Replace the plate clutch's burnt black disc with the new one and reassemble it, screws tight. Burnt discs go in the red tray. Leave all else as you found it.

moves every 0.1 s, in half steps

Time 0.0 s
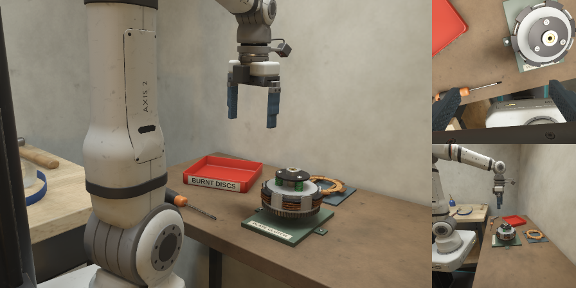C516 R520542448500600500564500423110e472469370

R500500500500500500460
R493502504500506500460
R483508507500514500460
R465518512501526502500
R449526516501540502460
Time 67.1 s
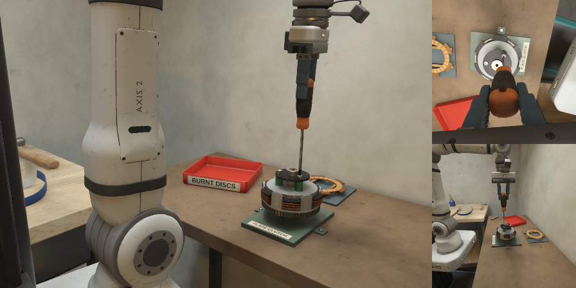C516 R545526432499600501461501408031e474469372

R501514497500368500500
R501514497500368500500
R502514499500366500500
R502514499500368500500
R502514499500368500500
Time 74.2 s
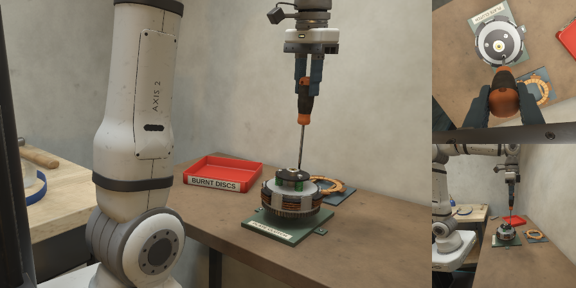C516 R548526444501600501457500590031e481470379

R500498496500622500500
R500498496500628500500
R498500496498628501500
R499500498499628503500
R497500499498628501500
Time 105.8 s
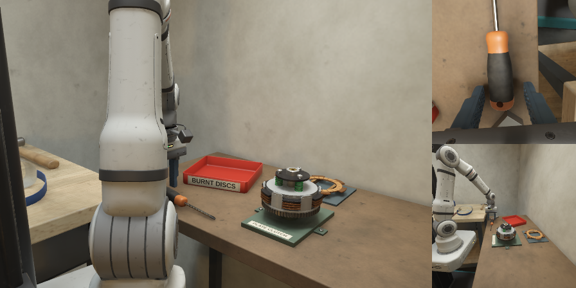C516 R469590467500600500434500425048e472472395

R525434500500494500500
R546434496500490500500
R554448496500488500496
R553466497500490500500
R546480498500490500496
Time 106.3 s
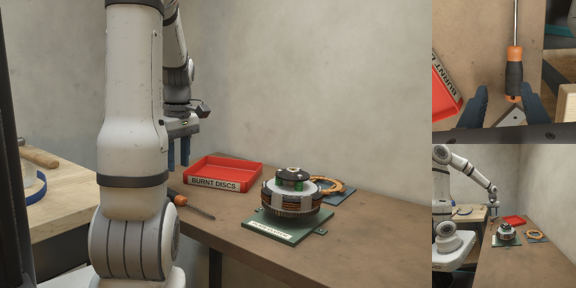C516 R479575466500600500439500420040e474470386

R544484497500492500500
R556482495500488500496
R575478492499484498500
R593470482499480498496
R600466476502478499500
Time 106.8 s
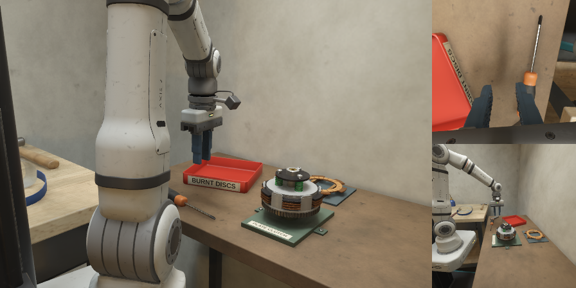C516 R495570464500600500449500414028e476470383

R601464469502478499496
R601464464502478499500
R598466454499478498496
R594466447499476498500
R590466439499476498500
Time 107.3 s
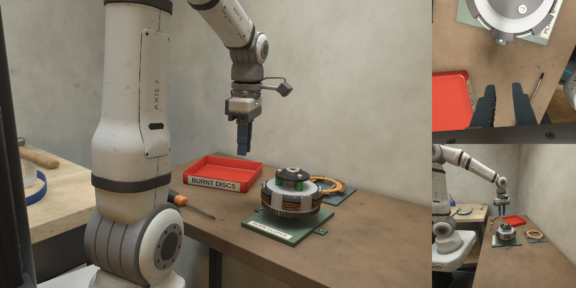C516 R520561454499600501467500406020e477469378

R583470435499478498500
R572492439499482498500
R555514450499486498500
R531530470499490498500
R515532485
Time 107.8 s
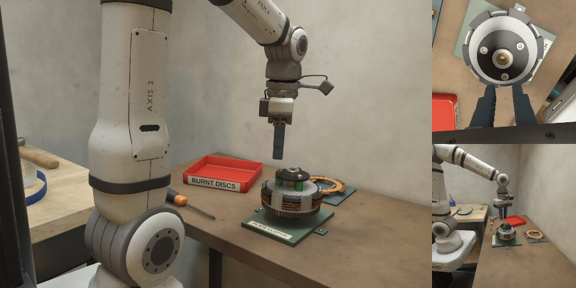C516 R535560441500600501480500402020e477469376

R503520496
R500508500
hold
R500500500
hold
R500506500
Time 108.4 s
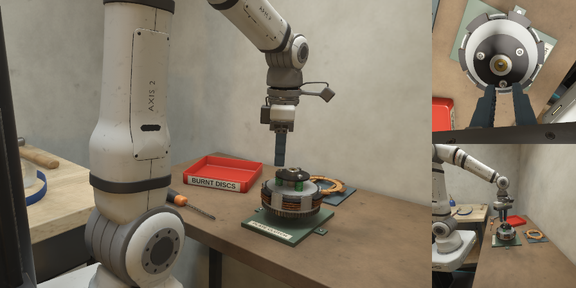C516 R536563440500600500482500402020e478469376

R503516501
R504522503
R503522501
R500514500
hold
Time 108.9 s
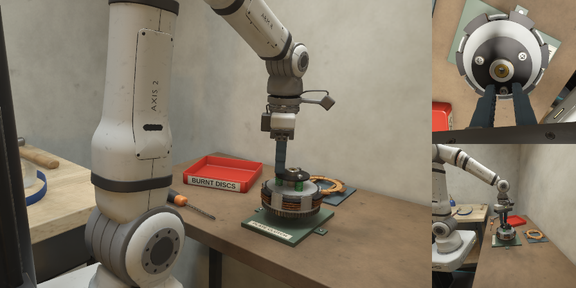C516 R536567440500600500482500402020e480469378

R500502500
R500500500500500500480
R500500500
hold
hold
hold
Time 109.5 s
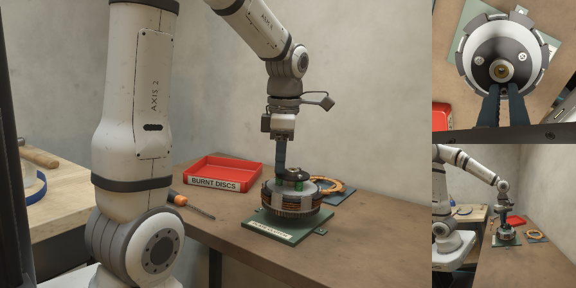C516 R536568440500600500482500402010e480469378

hold
hold
R500498500
R500494500
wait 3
R500488500
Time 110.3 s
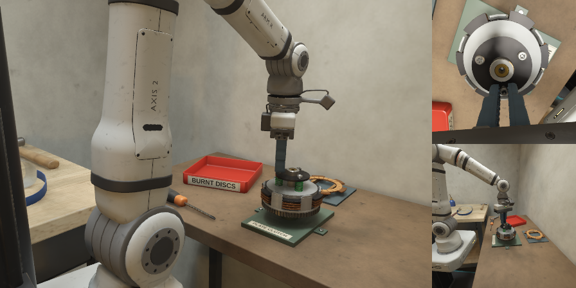C516 R536567440500600500482500402009e479469378

R498474501
R491460505
R478456514
R452466533
R428484548
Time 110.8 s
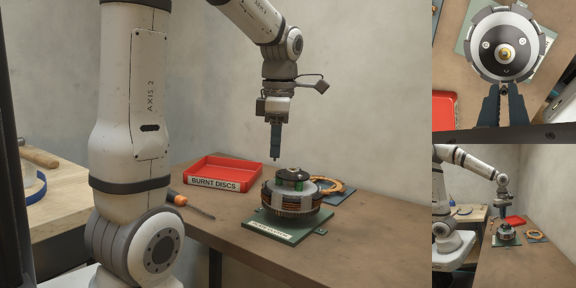C516 R534559442500600500482500402009e477469375

R410504557
R405518560
R403524561
R402526563
R402526563
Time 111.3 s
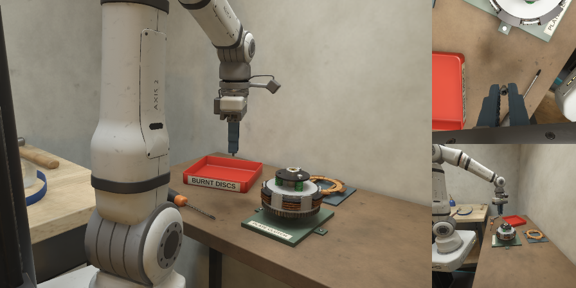C516 R509562458501600500482500402009e476469378

R404526563
R404526563
R403526561
R402528563
R404526563
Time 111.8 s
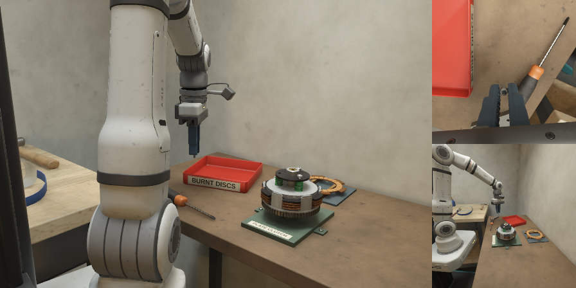C516 R488568472501600500482500402009e475471390

R404526563
R404526563
R404530563
R408534561
R421544551
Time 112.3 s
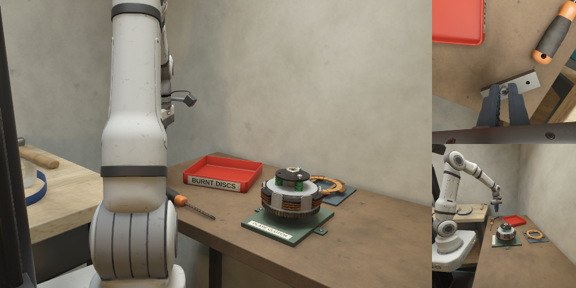C516 R462575489501600500482500402009e469476406

R438552540
R463550524
R483540511
R495522503
hold
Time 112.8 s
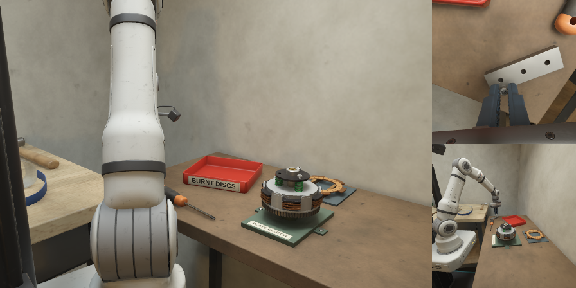C516 R453586495500600500482500402009e465480416

R500500500
hold
hold
R504510503
R506518506
R506522506
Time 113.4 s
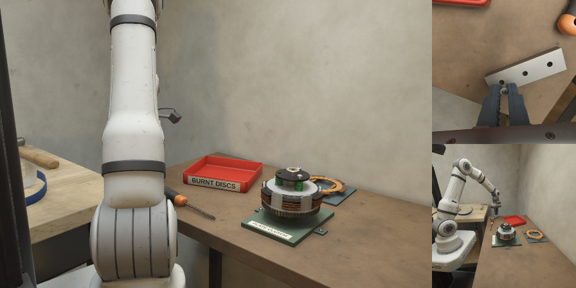C516 R454588496500600500482500402009e465481417

R502518504
R500514500
R500512500
hold
hold
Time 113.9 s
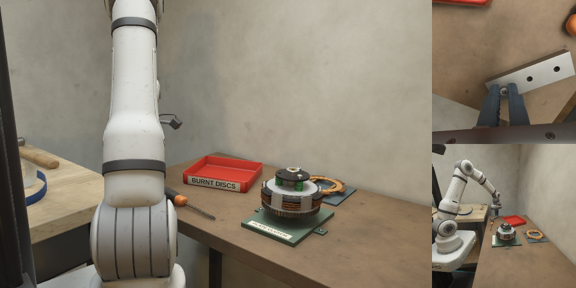C516 R454591496500600500482500402009e465482419

hold
R500502500
R500506500
hold
R500504500498500501510
hold
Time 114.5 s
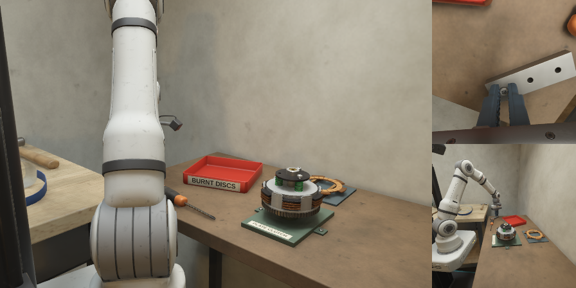C516 R454592496500600500482500402009e465482420

R500500500
hold
hold
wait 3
R502482499
R505464497500498500500
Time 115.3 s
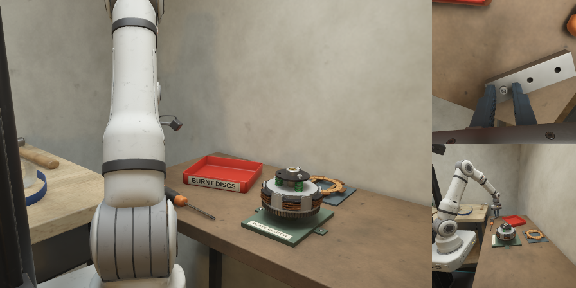C516 R454592496500600500482500402019e465482419

R525444487502492499500
R548436475500486500500
R572442461500478500500
R588456453500472500500
R596468446500468500500
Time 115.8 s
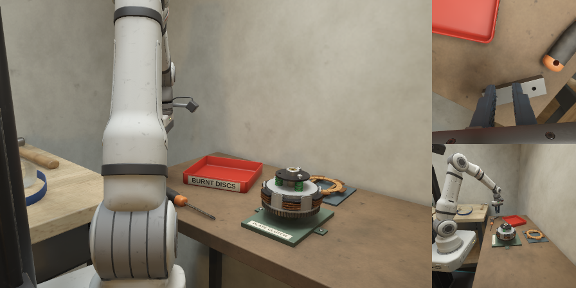C516 R467578489500600500496500400019e471476407

R599472447500468500500
R599474447500470500500
R599474447499470498500
R599474447499468498500
R599474447499468498500
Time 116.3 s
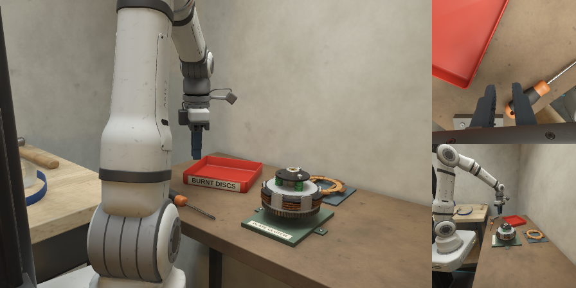C516 R489572477499600500520501402019e477472393

R599474447499468498500
R599472447499468498500
R599472447500468500500
R600474449500470500500
R600474449501470497500
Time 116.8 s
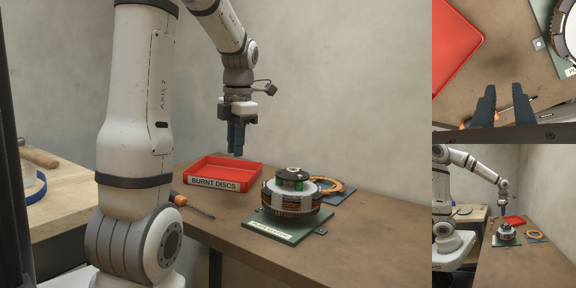C516 R515565462499600501548501412019e479470384

R599474447499468498500
R601474446499468498500
R601476448499468498500
R596490451499470498500
R586506457499474498500
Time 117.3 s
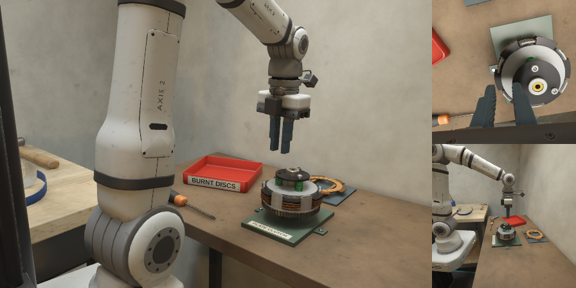C516 R537559450499600501568501427019e483470382

R561528470499482498500
R533540485499490498500
R511540494
R502530499
R500516500
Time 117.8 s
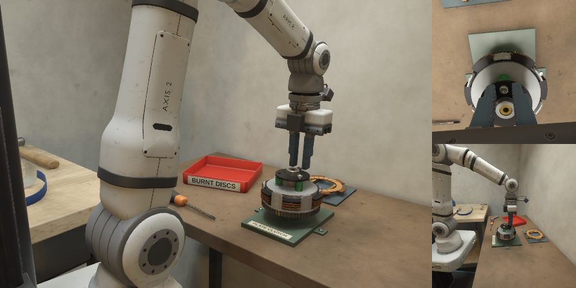C516 R548566444500600500576500435019e487471385

hold
hold
R500500500500500500480
hold
hold
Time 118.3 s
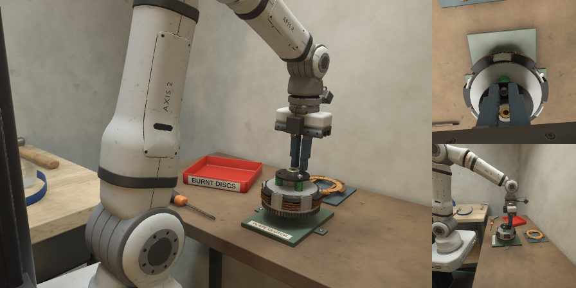C516 R548568444500600500576500435010e487471385

hold
hold
R500496500
R500494500
hold
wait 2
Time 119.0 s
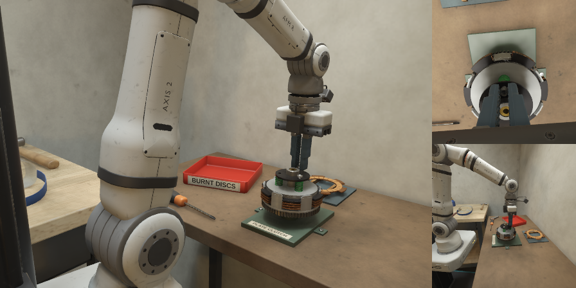C516 R548567444500600500576500435009e487471385

R500488500
R498474501
R489458506
R474454511
R445466525
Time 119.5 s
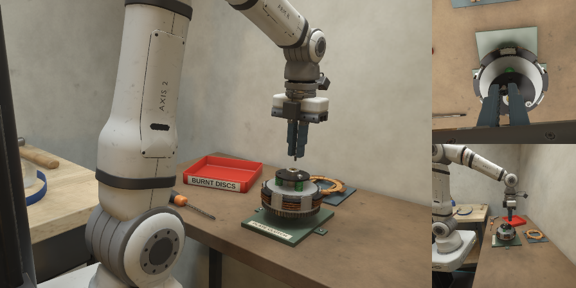C516 R546560445500600500576500435009e485470383

R418486537
R399506545
R394518548
R394524548
R394526548
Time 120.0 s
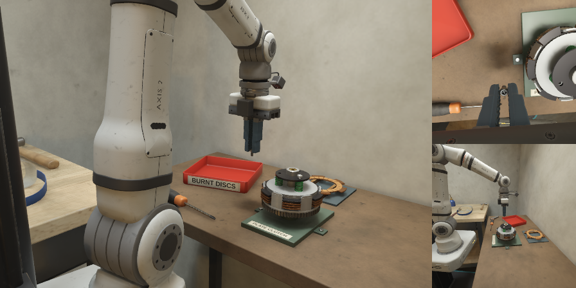C516 R520562457501600500576499435009e479470381

R394526548
R391526547
R392524549
R392526549
R395526549
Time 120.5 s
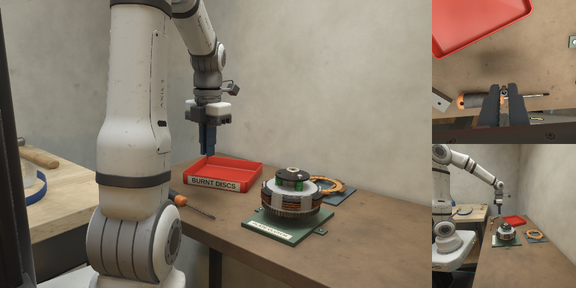C516 R496567468501600500576499435009e476470386

R395526549
R394526548
R392526549
R392528549
R397532548
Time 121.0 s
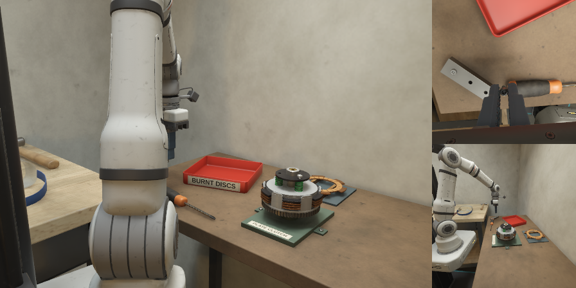C516 R467574481501600500576499435009e472473398

R411544541
R429554533
R458552520
R481542510
R496524502
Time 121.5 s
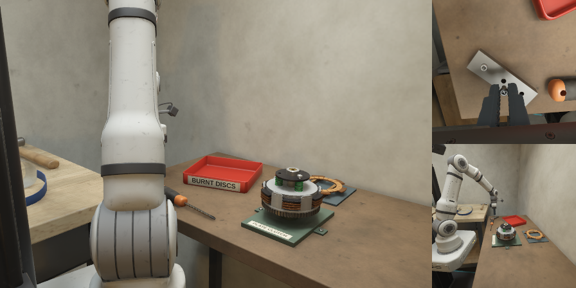C516 R455586488500600500576500435009e467477410

hold
R500500500
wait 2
R500508500
R500518500
R500522500
